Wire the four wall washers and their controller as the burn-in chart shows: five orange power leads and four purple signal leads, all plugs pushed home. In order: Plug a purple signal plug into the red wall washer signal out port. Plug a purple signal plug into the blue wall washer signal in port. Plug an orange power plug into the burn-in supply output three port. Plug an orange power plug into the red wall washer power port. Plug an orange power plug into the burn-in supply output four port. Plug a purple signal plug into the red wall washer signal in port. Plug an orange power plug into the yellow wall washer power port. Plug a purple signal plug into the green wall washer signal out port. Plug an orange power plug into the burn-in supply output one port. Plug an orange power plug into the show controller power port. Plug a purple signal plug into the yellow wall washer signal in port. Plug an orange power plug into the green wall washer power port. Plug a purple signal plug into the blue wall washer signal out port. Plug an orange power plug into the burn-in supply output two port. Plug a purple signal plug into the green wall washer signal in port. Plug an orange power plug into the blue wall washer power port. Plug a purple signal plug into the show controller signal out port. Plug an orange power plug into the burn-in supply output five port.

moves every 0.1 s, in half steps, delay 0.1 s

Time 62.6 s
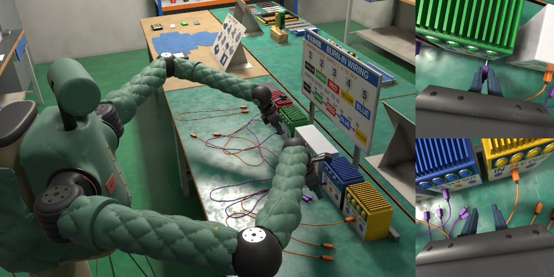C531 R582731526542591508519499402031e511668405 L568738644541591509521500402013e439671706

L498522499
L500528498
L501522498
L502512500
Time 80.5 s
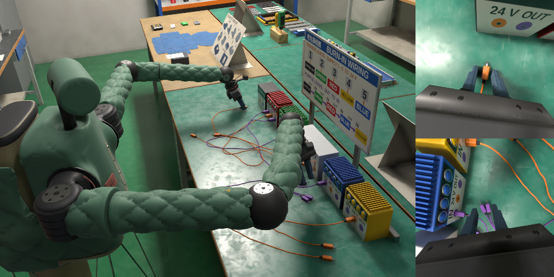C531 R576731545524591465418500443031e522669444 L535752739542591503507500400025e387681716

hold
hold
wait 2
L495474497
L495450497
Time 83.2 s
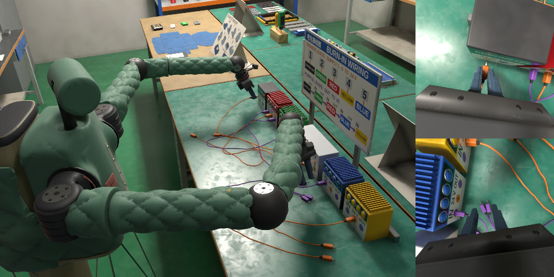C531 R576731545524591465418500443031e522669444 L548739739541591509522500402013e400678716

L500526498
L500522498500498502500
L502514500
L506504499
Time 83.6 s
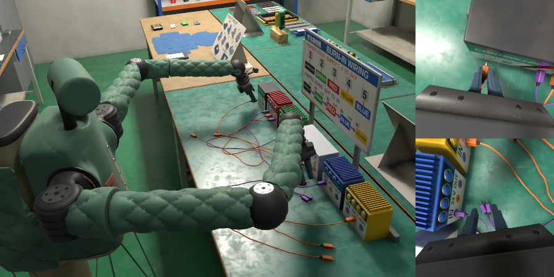C531 R576731546524591465418500443031e522669444 L549744739540591509522500403013e401679716

L510498500
L512494499e534494496
L515494500e538492495
L517496504e538494497
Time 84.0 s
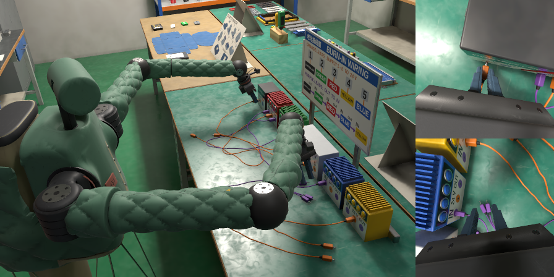C531 R576731545524591465418500443031e522669445 L551744739540591509522500402013e404678715

Re500508516 L519496503501500498500e538496495
L522496505
hold
hold
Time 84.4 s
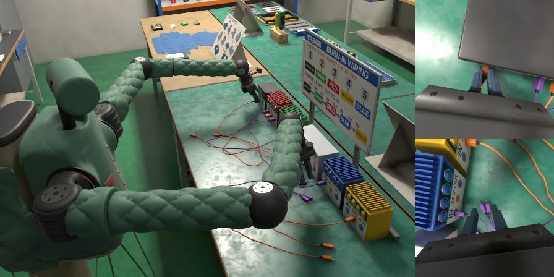C531 R576731546524591465418500443031e522669445 L553744739539592509522500402013e407677715

L511496503
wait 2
L502496501
L496496499
L493496498
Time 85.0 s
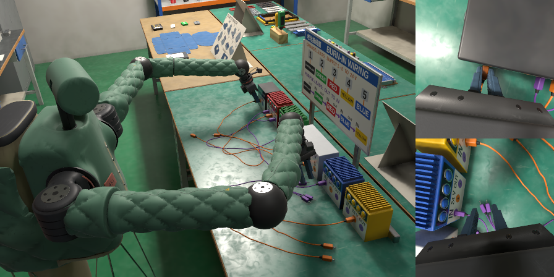C531 R577731546524591465418500443031e522669445 L553744739540591509522500402013e406677715

L495496497
hold
hold
L497496497500500500518
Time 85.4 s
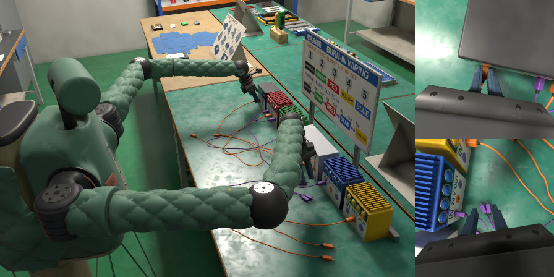C531 R577731545524591465418500443031e522669444 L553744739541591510522500402013e405677715

hold
hold
hold
R498498499500502500500 L495492497
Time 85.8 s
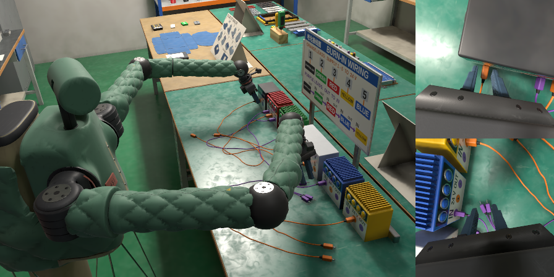C531 R576731545524591465418500443031e522669444 L552744739541591510522500403031e404677715

R497504497 L484474494
R497510497502504500500 L472456486500496500500
R497514495501506498500 L460450479500482500500
R497518495500506498500 L453458470500470500500
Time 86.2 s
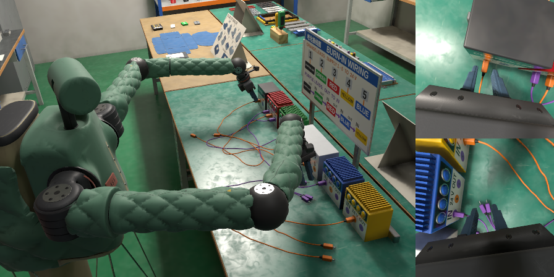C531 R576733545523591465416500446031e522670444 L548738737540591512527500404031e399678716

R497522495500504500500 L448470466500462500500
R497520497500504500500 L447480460500460500500
R497514495 L446488458500460500500
R497508497 L448492457500460500500
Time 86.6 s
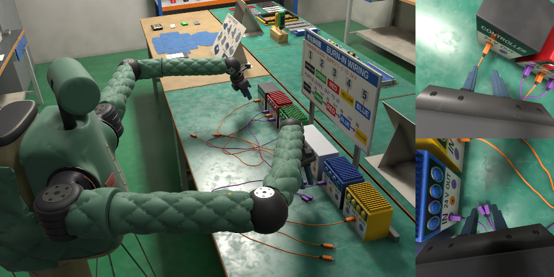C531 R576738545522591464415500448031e522673445 L537734730536591522552500415031e390679716

R497504497 L446494458500460500500
L448494455500460500500
L446496456498460500500
L448498455498460500500e495506497
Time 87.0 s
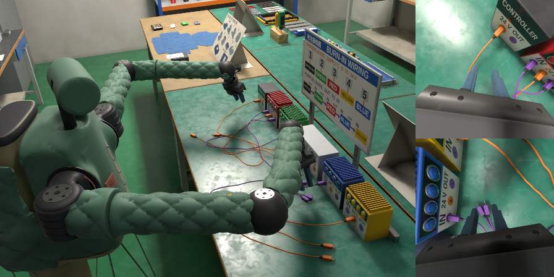C531 R576739544522591464415500448031e522674444 L526734721528591532575500433031e384680716

L446498456500460500500e498510499
L446496456500460502500
L446496458500460502500
L448496455500460500500
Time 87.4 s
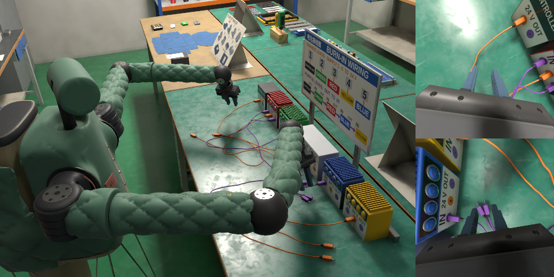C531 R576739544522591464415500448031e522674445 L516734713518591538590500457031e381682716

L446496456500460500500
L446496456498460500500
L446496456499460502500
L448498457500460502500
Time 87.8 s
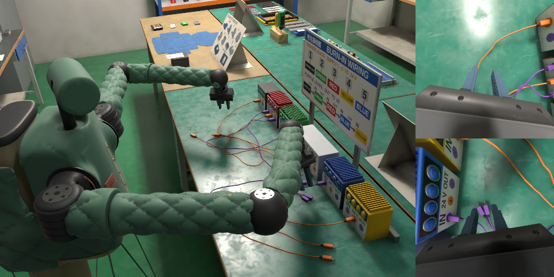C531 R576739544522591464415500448031e522674445 L505734704507591542599500484031e379682716

L446498456500460500500
L446496456500460500500
L446496458500460500500
L446496456500458502500
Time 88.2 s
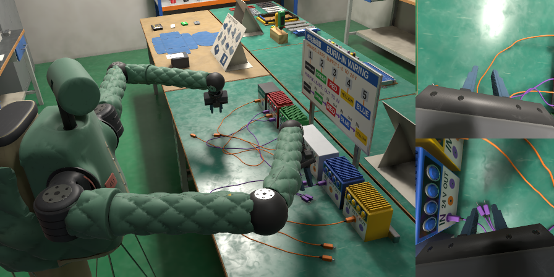C531 R576739544522591464415500448031e522674445 L494734695495591542599499513031e378682716

L446498456499460502500e506504500
L448496455498460500500e506510499
L448498455500460500500e502506501
L448500457500460500500
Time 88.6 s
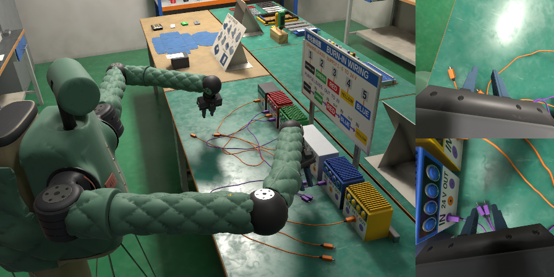C531 R576738544522591464415500448031e522674445 L484734687483591539591499541031e377683716

L446506456500460502500
L448504457500460500500
L451508459498462500500
L454512464498466500500
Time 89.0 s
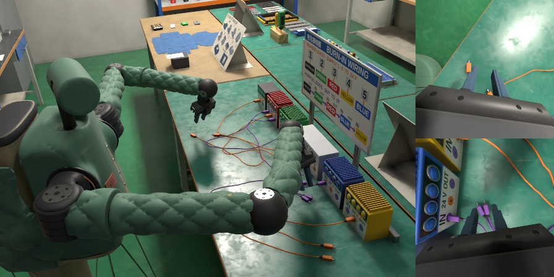C531 R576739544522591464415500448031e522674445 L473736678473591532576500565031e374683715

L462514470500476502500
L471512476500484502500
L484504484
hold
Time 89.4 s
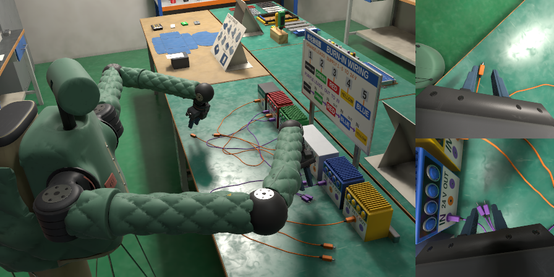C531 R576739544522591464415500448031e522674445 L467739674468590529568500574031e372684715

hold
hold
R506512482500492500492 L497502497
R514528466500484500500 L497510497
R519540460500488500500 L497516495
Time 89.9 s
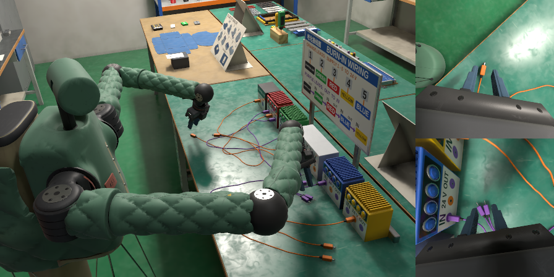C531 R577741542524591465417500445023e522675441 L467739673468590529568500574031e372683715

R516540471e500520494 L496518493500502498500
R509536485 L495522495
R501530496 L495524497
R496524501 L495524497
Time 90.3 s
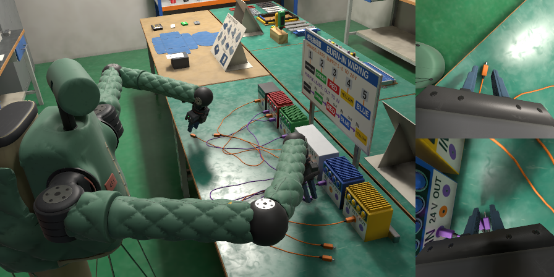C531 R580749538525591466419500442023e522679439 L467744673469591529568500573031e372684715

R496516501 L497522495
R492506508 L497520495
R487500514 L497518497
R482496519 L498514499
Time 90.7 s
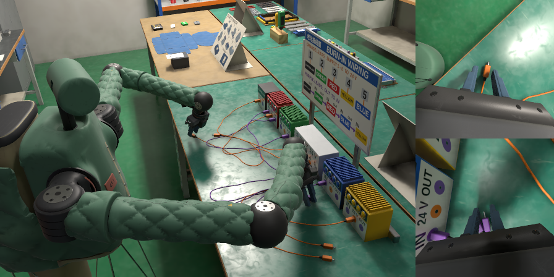C531 R579752539525591466419500442023e522681441 L466749672469591529568500573031e373683715

R482496519 L498510499
R485496516 L498508499
R489498513 L500504498
R492498508 L500502498e511504501
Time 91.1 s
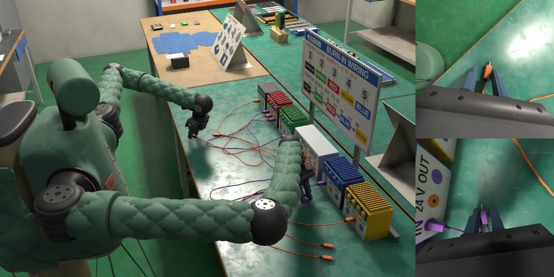C531 R576752543525590465419500442023e522681443 L466752672469591529568500573031e373683715

Le509504502
hold
hold
hold
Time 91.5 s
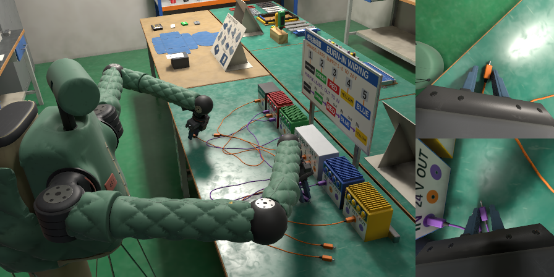C531 R576752544525591466419500442023e522681444 L466753672469591529568500573031e373684715

R498496499500498500477 L498496499500500500469
hold
hold
hold
hold
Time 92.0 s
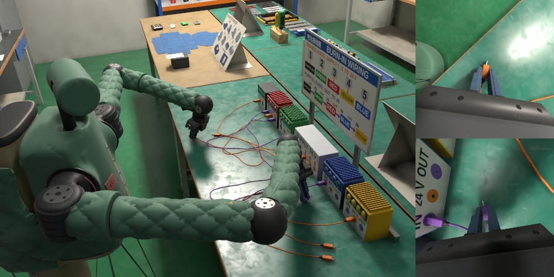C531 R575752544525590466419500441013e522681444 L466752672469591528568500573013e373684715

hold
hold
hold
R498484499 L503472495500502500500
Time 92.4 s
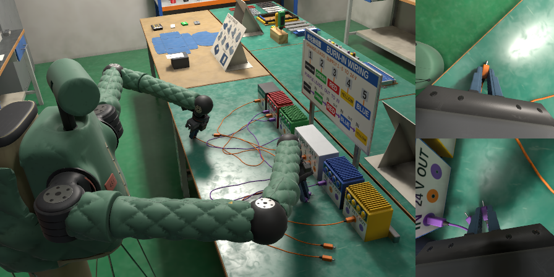C531 R575752544525591466419500441013e522681444 L466752672469591528568500573013e373684715

R498468499e500486510 L509446494500504500500e515498502
R498458499502494500500e501478506 L518436491500518500500e525498502
R499456496500488500500 L528442489500532500500
R502464491500482500500 L542454487502540500500
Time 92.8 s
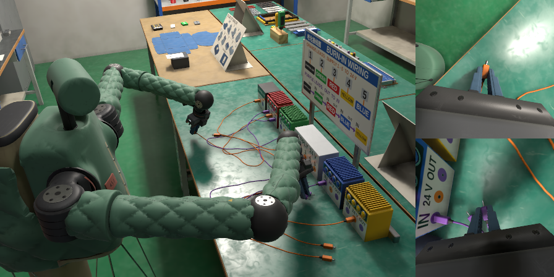C531 R575746544526591467421500439013e522676442 L469743671472591531574501567013e376683715

R503470489500480500500 L552466487502540500500
R504474484500478500500 L561476487500540500500
R506478484500478500500 L561486487500540500500
R506480482500478500500 L561490487500540500500
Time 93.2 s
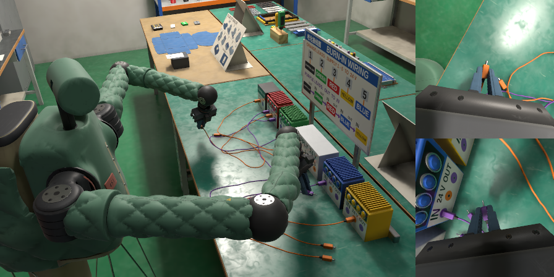C531 R577741542531590470431500428013e521673437 L480737669481591538590501543013e386681716

R507482480500478500500 L563494486500540498500
R509484477500478500500 L561496487500540498500
R509488479502478500500e495492479 L562498484500540500500
R511490477502478500500 L563496486502540500500e553492497
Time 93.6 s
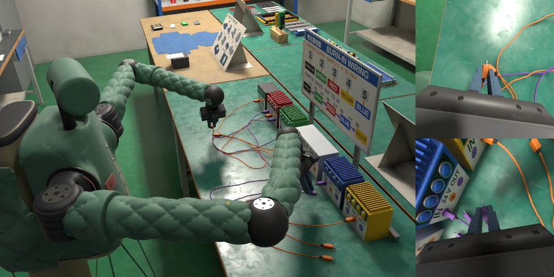C531 R578738538535591476443500418013e520671431 L493737666493591541599501516013e396679716

R511490477500478500500 L563496486500540498500e549488496
R511490477500478500500 L563494486500540498500
R510494475500476500500 L563498486500540498500
R511496477500476500500 L563498486500540498500
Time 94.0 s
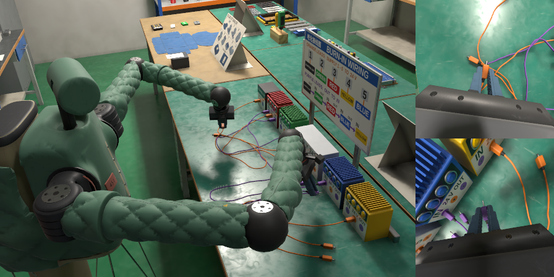C531 R581737533538591482457500410013e518669424 L507737664505591542599501487013e404677715

R511496477500478500500 L563496486500540500500
R511496477500478500500 L563496486500542500500
R510496475500478500500 L563496486500540498500
R510496475500478500500e498508492 L561496487500540498500e537490493
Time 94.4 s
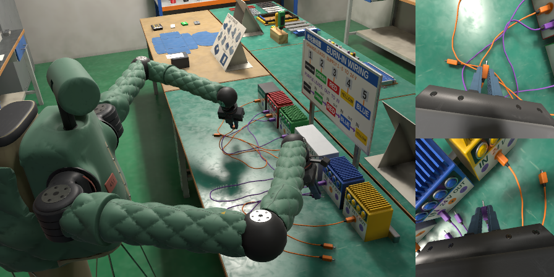C531 R584737529541591488472500404013e516669417 L520737661516591538591501459013e410676714

R511498477502478500500 L563496486501540498500e541490492
R513498476502476500500 L563496488501540498500e537490493
R512498474502476500500 L563498486500540500500
R513496478500478500500 L563494486500540500500
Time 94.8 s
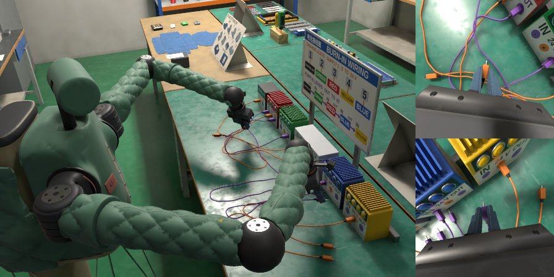C531 R587737524542591495488500401013e514670410 L534737659527591532576500435013e416674713

R513496478500478500500 L563496486500540500500
R513496478500478500500 L563496486500540498500
R515496478500478500500 L563496488500540498500
R516498480500476500500 L563496488500542498500
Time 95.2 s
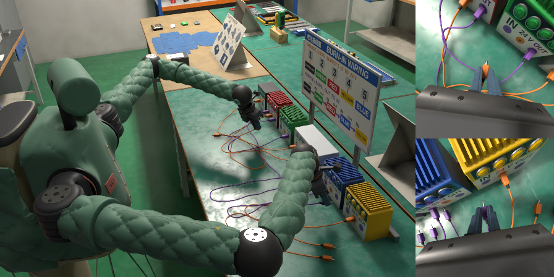C531 R590737520542591502504500400013e512671405 L547737657535591523555500416013e422674712

R516498480500478500500 L561496489500540500500e544490487
R517498479502480500500 L558496492500538500500e542490487
R518498483502484500500 L554496493500532498500e540494488
R522498488500490500500 L549498496500522498500e546496484
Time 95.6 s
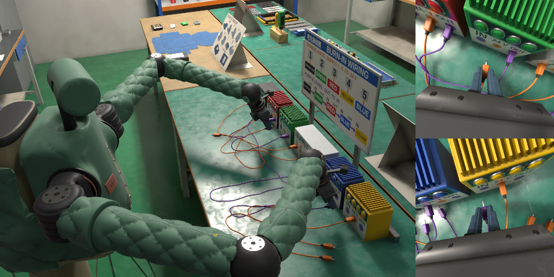C531 R594737516541591508519501402013e510672401 L560737655540591513530500404013e429672710

R521498495 L541498500500512498500
R514500497 L525498500
hold
hold
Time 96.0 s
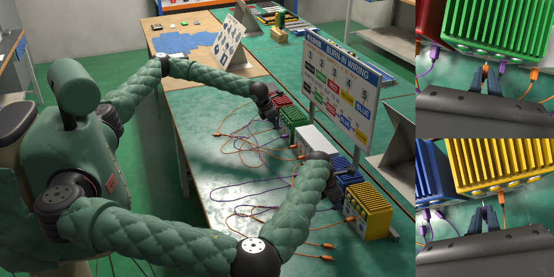C531 R598738515541591509522500402013e510672402 L567738655541591509522500402013e433672709

R498494499
hold
hold
hold
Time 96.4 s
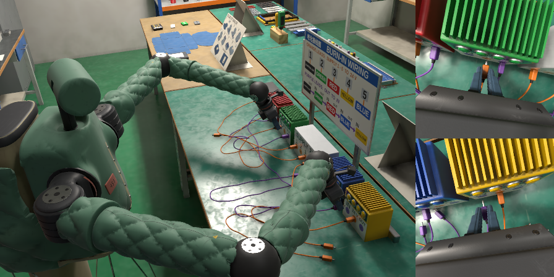C531 R597737515541591509522500402013e510672402 L567738655541591509522500402013e433672709

hold
L498496499
hold
hold
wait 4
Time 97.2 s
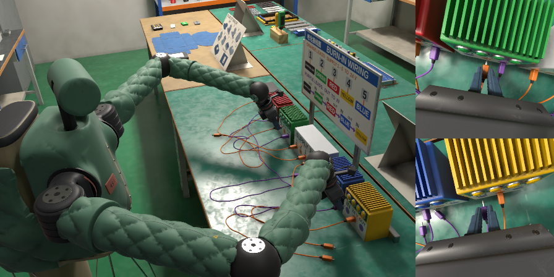C531 R598737515541591509522500402013e510672402 L567738655541591509522500402013e433672709

hold
R500510498501498498500e508508515 L498508499
R502524500 L496522499
R504530499 L498528499
R502524500500500498500 L500524498
R502514500 L504512499
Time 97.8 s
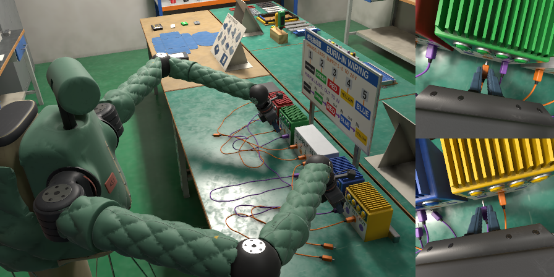C531 R598742515542590510522500403013e511674402 L567743655541591509522500402013e433672708

R504504501 L504504501
R511498501 L508498500
R515496500 L511496501
R517498502 L515496500
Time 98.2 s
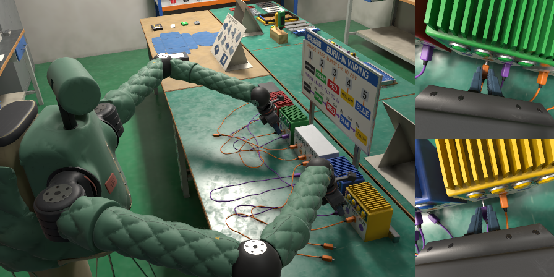C531 R600744516542590510522500403013e511675404 L569744656541591509522500402013e435672708

R519498503 L517496504
R523496502 L520496505502500500500
R523496502 L522496507
R521498503
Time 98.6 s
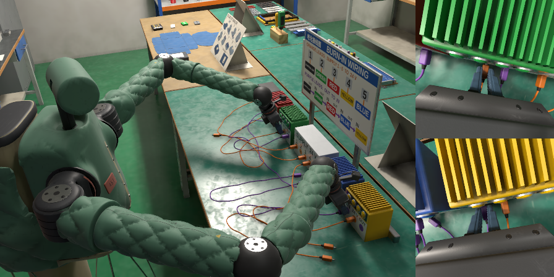C531 R603744517541591509522500403013e512676406 L570744656540591509522500402013e437672707

L513496503
hold
hold
L502496501
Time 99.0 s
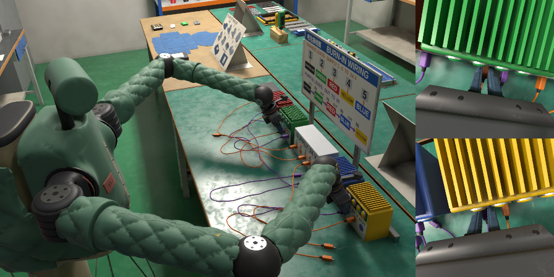C531 R604744517541591509522500402013e513676407 L571744656539591509522500402013e438672707

L496496499
L494496500
hold
hold
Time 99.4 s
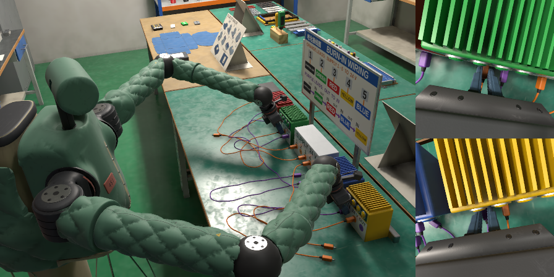C531 R604744517540591509522500402013e513676407 L571744656541591509522500402013e437673707

L498496499
L500496498
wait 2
R508498498
R501498498503500495510
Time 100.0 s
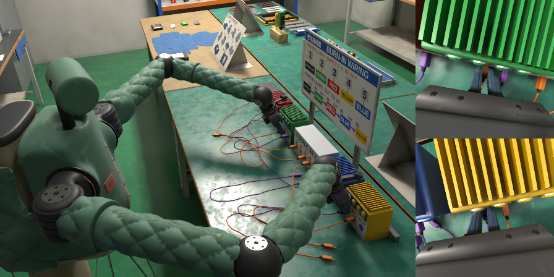C531 R604744517540591509522500402013e513676407 L571744656541591509522500402013e437673707

R500498498501500496507e501502504 Le511500495
Re504502509
hold
R499496496
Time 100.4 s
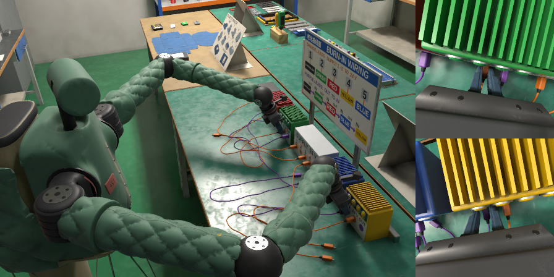C531 R603744517542590509522500402020e512675406 L571744656541591509521500402013e437671707

R497496497
R493496496 L498496500
R489496497
R489496497
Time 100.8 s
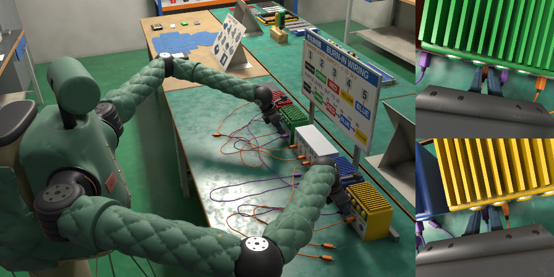C531 R603744517542590509522500402020e512675405 L571744656541591509522500402013e437671707

hold
R495498497500500502500
R497498497500500502480
hold
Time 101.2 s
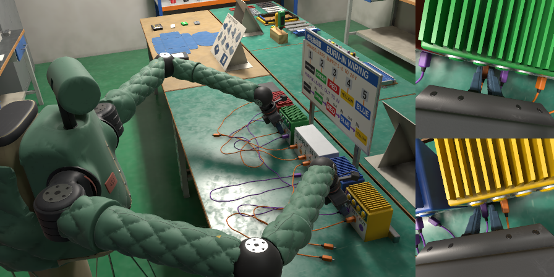C531 R602744516542590509522500402020e512676405 L571744656541591509522500402013e437671707

R498496499
hold
hold
R502496500
R506496499
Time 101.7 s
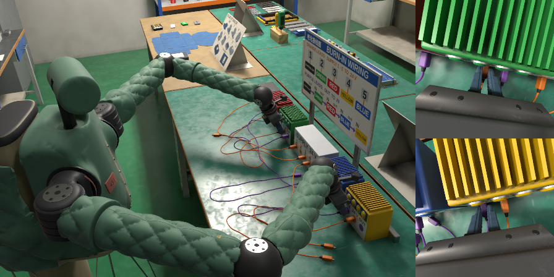C531 R602744516541591510522500402013e512676405 L571744656541591509522500402013e437671707

R510496500
R513496501
hold
hold
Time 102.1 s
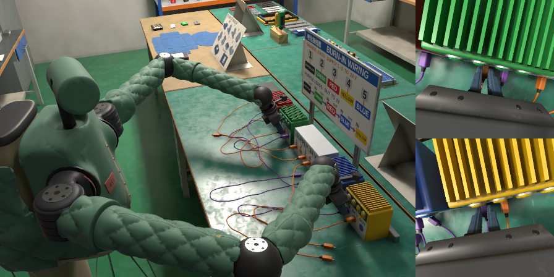C531 R602744516540591509522500402013e512676406 L571744656541591509522500402013e437671707

R503496497
R497496497
R495496497
R495496497
